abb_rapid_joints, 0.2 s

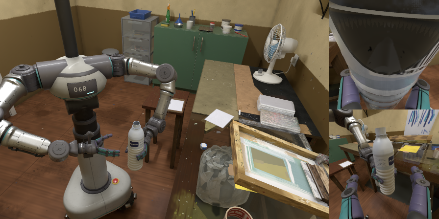R joints 87 35 67 95 24 -27 -36, 363 30 121, 9 98 -17, 100 -9 0, 83, tips 0 -50 96, 8 49 97, -8 49 97. L joints 97 43 32 100 77 -42 -86, 378 97 53, 47 -86 -20, -88 -47 0, 43, tips 0 28 95, 8 -26 96, -8 -28 97. Torso joints 235. Camera 905 -120 641, -70 46 -55, 51 86 6
T_ROB_R: MoveAbsJ [86.6,34.9,67.2,94.5,23.6,-26.9,-35.7], vmax, fine, tool0;
T_ROB_R: g_MoveTo 83.2;
T_ROB_R: Set_thumb [0.0,-49.9,96.1];
T_ROB_R: Set_index [7.6,49.0,96.9];
T_ROB_R: Set_middle [-7.6,49.0,96.9];
T_ROB_L: MoveAbsJ [97.2,43.4,31.7,100.2,77.4,-41.9,-85.6], vmax, fine, tool0;
T_ROB_L: g_MoveTo 43.2;
T_ROB_L: Set_thumb [0.0,27.8,95.0];
T_ROB_L: Set_index [7.6,-25.5,96.1];
T_ROB_L: Set_middle [-7.6,-28.0,96.6];
Set_torso [234.6];

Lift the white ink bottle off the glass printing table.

T_ROB_R: MoveAbsJ [86.6,34.9,67.2,94.6,23.6,-26.8,-35.7], vmax, fine, tool0;
T_ROB_L: MoveAbsJ [95.0,40.8,31.1,96.9,74.3,-44.1,-83.1], vmax, fine, tool0;
T_ROB_L: g_MoveTo 28.8;
T_ROB_L: Set_thumb [0.0,0.1,86.4];
T_ROB_L: Set_index [7.6,-0.6,89.3];
T_ROB_L: Set_middle [-7.6,-0.7,89.6];
